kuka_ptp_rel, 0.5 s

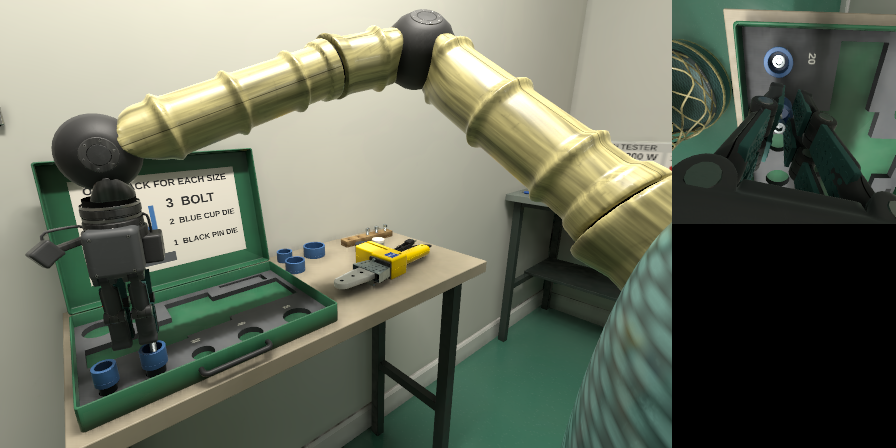R joints 128 19 62 103 -56 -71 9, 667 59 884, 0 1 -100, 87 -50 0, 12. Torso joints 406. Base. Camera 202 214 1142, 59 -76 -28, -79 -61 -2

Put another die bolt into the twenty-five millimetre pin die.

PTP_REL {A1 -0.60, A2 -0.20, A3 -0.40, A4 0.37, A5 -0.68, A6 0.84, A7 0.45}
GRIP(0.0)
